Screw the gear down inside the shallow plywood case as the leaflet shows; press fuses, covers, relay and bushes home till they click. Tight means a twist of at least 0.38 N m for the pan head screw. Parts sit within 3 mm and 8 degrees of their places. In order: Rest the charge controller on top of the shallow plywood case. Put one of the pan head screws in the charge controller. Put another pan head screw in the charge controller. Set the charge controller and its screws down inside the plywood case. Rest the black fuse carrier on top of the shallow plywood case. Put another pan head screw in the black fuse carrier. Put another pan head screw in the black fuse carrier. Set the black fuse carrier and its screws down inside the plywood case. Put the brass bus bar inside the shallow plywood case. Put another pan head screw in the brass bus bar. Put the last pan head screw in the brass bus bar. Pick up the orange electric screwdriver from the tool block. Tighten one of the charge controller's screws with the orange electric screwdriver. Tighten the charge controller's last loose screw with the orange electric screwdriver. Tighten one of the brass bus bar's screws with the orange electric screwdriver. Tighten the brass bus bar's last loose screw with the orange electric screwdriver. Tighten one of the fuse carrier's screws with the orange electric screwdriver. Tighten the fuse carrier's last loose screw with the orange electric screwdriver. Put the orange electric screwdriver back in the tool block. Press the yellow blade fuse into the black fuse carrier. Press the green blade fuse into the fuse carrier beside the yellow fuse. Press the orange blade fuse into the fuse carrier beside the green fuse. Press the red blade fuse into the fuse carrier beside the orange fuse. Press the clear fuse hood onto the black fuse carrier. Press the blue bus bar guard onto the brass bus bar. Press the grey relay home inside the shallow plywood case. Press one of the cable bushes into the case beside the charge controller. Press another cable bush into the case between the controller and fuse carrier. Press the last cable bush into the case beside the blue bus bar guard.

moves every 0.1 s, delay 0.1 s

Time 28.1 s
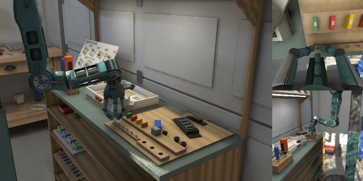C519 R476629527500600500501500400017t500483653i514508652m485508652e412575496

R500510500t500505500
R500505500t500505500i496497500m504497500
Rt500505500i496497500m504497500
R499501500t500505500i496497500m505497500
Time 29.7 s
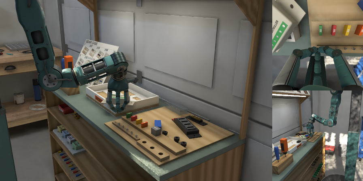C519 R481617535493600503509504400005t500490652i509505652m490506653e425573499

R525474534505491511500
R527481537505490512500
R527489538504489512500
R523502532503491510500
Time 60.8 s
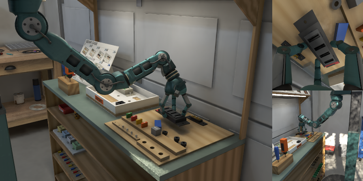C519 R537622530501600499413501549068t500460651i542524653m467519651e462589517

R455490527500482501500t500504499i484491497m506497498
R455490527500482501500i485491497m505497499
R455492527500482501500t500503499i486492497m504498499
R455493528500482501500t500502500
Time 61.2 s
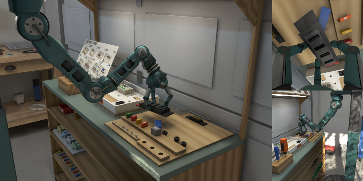C519 R518618541501600500403501525067t500460651i542524653m467519651e450596519

R455494528500482501500
R455495527500482501500t500504499i485491497m505497499
R455496527500482501500t500504499
R455497528500482501500t500503499i486492497m504498499
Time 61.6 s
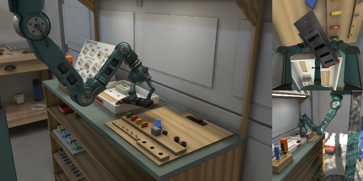C519 R499616553501600500400501498067t500460652i542524652m467519651e439601521

R459500525500484501500
R464502522500486501500t500502500i487492498
R473505516500489501500t500503500i486492498m505497499
R483508511500493501500t500504499i485491497
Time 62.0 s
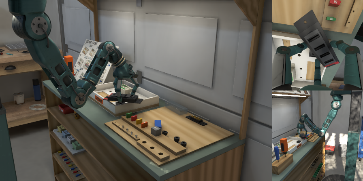C519 R482616563501600499403501475068t500460652i542524652m467519651e432603522

R492506505501496501500
Rt500502499i486492497m504498499
R500500500i487493498
Ri486492498
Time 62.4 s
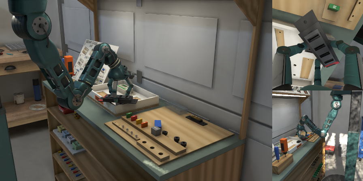C519 R478618565500600500405500470068t500460651i542524652m467519651e430604521

Rt500506499i483490496m507496498
R500502500500501500500i482489496m508495498
R500505500
R500507500t500504499i483490496m507496498
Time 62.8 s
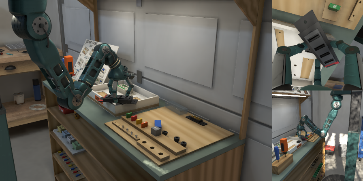C519 R478619565500600500404500471067t500461651i542524652m467519651e430604521

R500505501t500503499i485491497m505497499
R500503501t500502500i486492498m504498500
Ri487492498
Ri486492498m504498499
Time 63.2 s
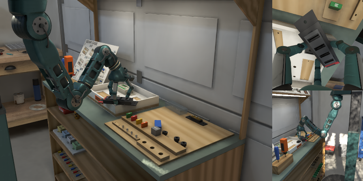C519 R478621566500600500404500471068t500460652i542524652m467519651e429604520

Ri487492498
Rt500502500i487493498m503498499
Rt500499500i491495499m499500500
Rt500492501i498499500m493504501
Rt500488501i503502500m488507501
Rt500488501i504502500m488507501
Rt500493500i505503500m491505500
Ri503502500m496502500
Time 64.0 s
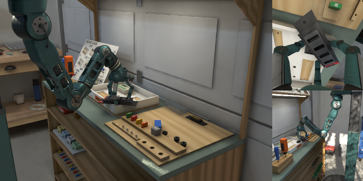C519 R478621566500600500404500471087t500448653i545526653m456526653e429604520

Ri501501500
hold
R500496499t500501500
R500491500t500502500i498499500m502499500
R500486500t500508500i493496500m507496500
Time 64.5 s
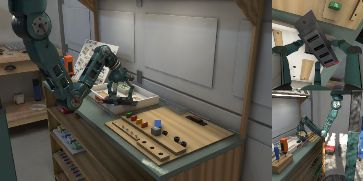C519 R478620565500600500404500471091t500446653i546527653m453527653e430604521

R500483500t500512500i490494500m510494500
R500482495500502500500t500512500i490494500m510494500
R501482490500504500500t500512500i490494500m510494500
R503487482500506500500t500513500i489494500m511494500
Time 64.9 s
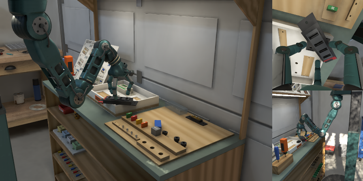C519 R478612564500600501404501473067t500459653i537521653m463521653e433602524

R504494475500509500500t500513500i489494500m511494500
R504501472499510501500t500513500i489494500m511494500
R504504471499510501500t500513500i489494500m511494500
R504506472500510500500t500506500i489494500m511494500
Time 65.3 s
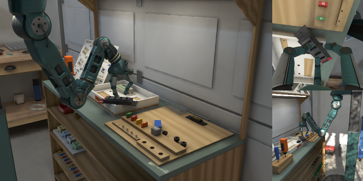C519 R480611554500600500401500485037t500475653i524514653m476514653e433604520

R504508472500510500500t500506500i495497500m505497500
R504509473499509500500t500501499m503498499
R504509473499509500500t500506498i495497497m505497497
R504510473499509499500t500501500i498499500m502499500
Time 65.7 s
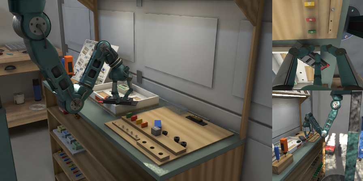C519 R482614542500600500400500500021t500482652i517510653m483510652e431606513

R504511473500510500500t500504499i494497498m505497498
R503511473500510500500t500508497i489494495m510494495
R504511473499509500500t500499501i501500501m499500501
R504511474499509500500i504502502
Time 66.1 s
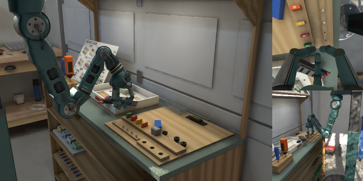C519 R483619530500600500401500514004t500489650i509505649m491505649e427608506

R503511476500508500500
R503510478500507499500
R503509480499507499500
R502508484499506500500
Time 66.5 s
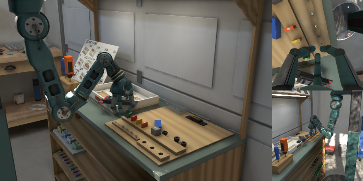C519 R485623520500600500403500526016t500483653i514508652m486508653e423609502

R502507486500505500500
R502505489500504500500
R501504492499503500500
R500502495
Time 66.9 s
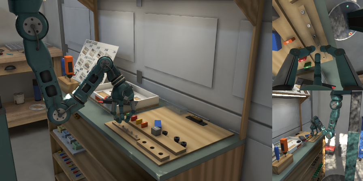C519 R486626514500600500405500533017t500483653i514508652m485508653e422610500

R500501498
hold
hold
R500507500
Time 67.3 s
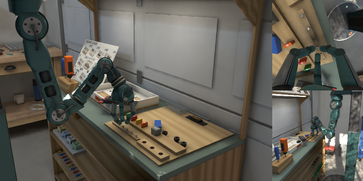C519 R486626513500600499406500533017t500483653i514508652m485508653e421610500

R500514501501500500500t500504499i498499500m503499500
R499514501t500506499i496498500m504497500
R500510500t500506500m505497500
R500506500t500504500i496498500m505497500
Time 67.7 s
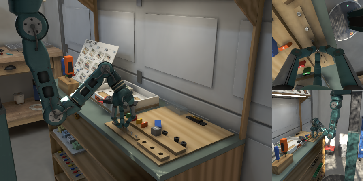C519 R486632513500600500406500533009t500489652i512507652m489507653e418610499

Rt500504500i496498500m505497500
Rt500501499i498499499m502499499
Rt500504497i494497496m506497496
hold
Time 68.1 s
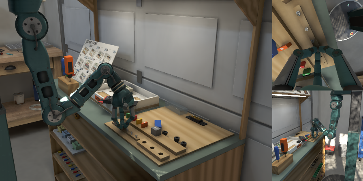C519 R486632513500600500406500533005t500490652i511506652m491505653e418610499

Rt500504498i495497497m505497497
hold
hold
R500494500
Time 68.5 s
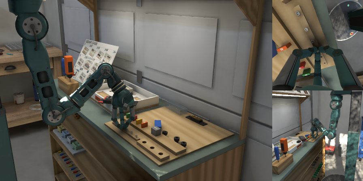C519 R486632513500600500406500533005t500490652i510506652m491505652e418610499

R501487501
R503483510501499499500
R506482520502498497500
R509482531505498494500
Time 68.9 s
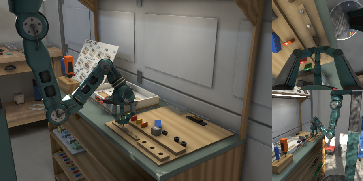C519 R487626518502600502405502532005t500490652i510506652m491505652e422610501

R511482538507497493500
R513482542507496496500
R515483544505495500500
R516486545502495507500
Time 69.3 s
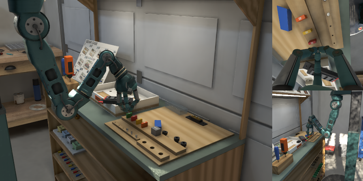C519 R493618535508599511404505527005t500490652i510506652m491505652e431607509

R516488545498496513500
R515491542496497516500
R513495536496497515500
R508502525497497510500
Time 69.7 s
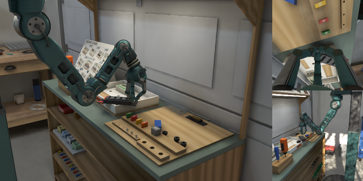C519 R498614553486599506404485522005t500490652i510506652m491505652e448596523

R505507515498499505500
R502506507
hold
hold
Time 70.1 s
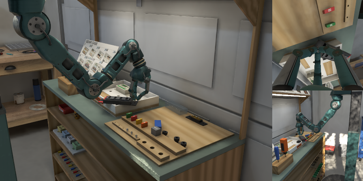C519 R499616557481598504404481522005t500490652i510506652m491505652e450593526

hold
R500503500501499500500
R499506501
R498507501
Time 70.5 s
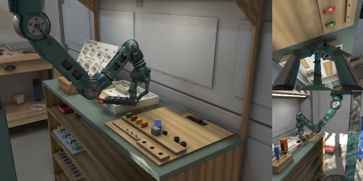C519 R499618557481598504404481521005t500490652i510506652m491505652e449594526

R498507501
hold
hold
hold
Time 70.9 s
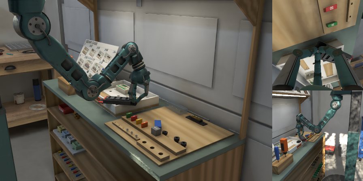C519 R499620558481598504404481521005t500490652i510506652m491505652e448595525

Rt500502500i498498499m502498499
Rt500501500i499500500m501500500
Rt500499500i501500500m499500500
Rt500498500i501501500m499501500
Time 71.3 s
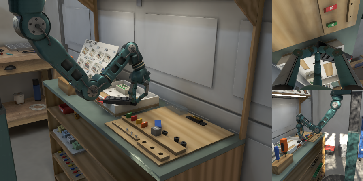C519 R499619558481598504404481521007t500489653i511506653m490506653e448595525

Rt500497499i502501499m498501499
hold
Rt500498500i501501500m498501500
hold
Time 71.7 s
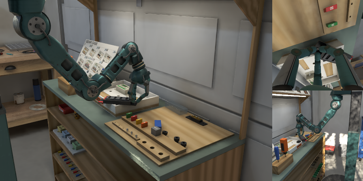C519 R499619558481598504404481521011t500487652i513507652m488507652e448595525

R501495499t500497501i502501501m497502501
R502486497
R500484488500500498500
R496491473499499497500t500499500
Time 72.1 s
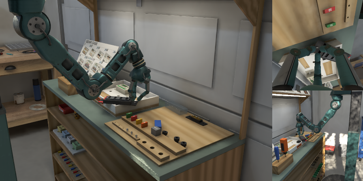C519 R499615556483598504404482521016t500484653i514508652m486508653e450594525

R492499461499499496500
R491505455499499495500
R491510452499499495500
R491513452499498496500
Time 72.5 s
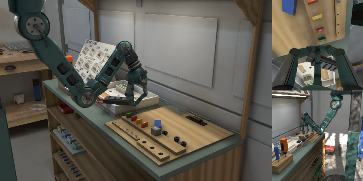C519 R496617537490599503402489519017t500483653i514508653m485508653e442602514

R492514453498498496500
R492515453498499495500
R492514456499499495500
R492513461499499496500
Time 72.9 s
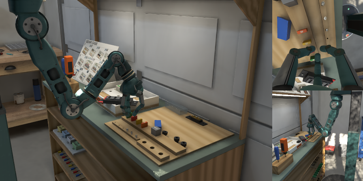C519 R493623517496600502402496517017t500483653i514508653m485508653e430608503

R494511469499499497500
R496509477499499498500
R498506486499500498500
hold
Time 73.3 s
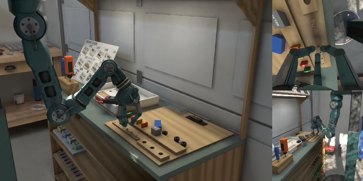C519 R491627506500600501401500516017t500483653i514508653m485508653e423610498

R499500499
hold
hold
R500507500
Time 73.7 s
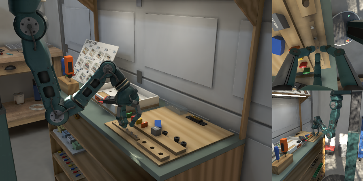C519 R491627506501600500401501516017t500483653i514508653m485508653e422610498

R500514501t500503500i497499500m503498500
R499514501t500505500i496497500m505497500
R500510500t500505500i495497500
R500505500t500505500i495497500m505497500
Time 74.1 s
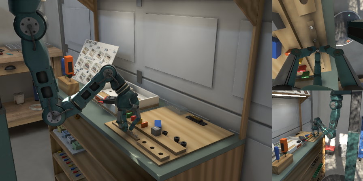C519 R490632506500600500401500516008t500488653i511506653m489506653e419610497

Rt500505500i495497500m505497500
Rt500502499i497498498m502499498
R500502499499500501500t500504497i493496495m506497496
hold
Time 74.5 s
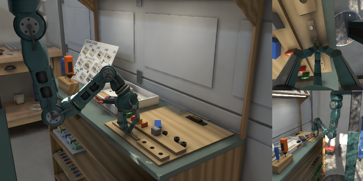C519 R490632506500600500401500516005t500489653i510506653m491505652e419610497

hold
hold
R501494500
R502486503500499499500
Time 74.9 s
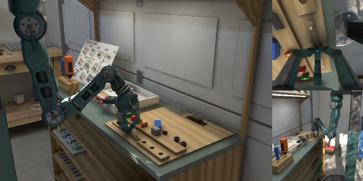C519 R490631506500600500401500516005t500489652i510506652m491505652e420610497

R507482513500496497500
R511481526499493495500
R510480539498489494500
R506479547498486493500
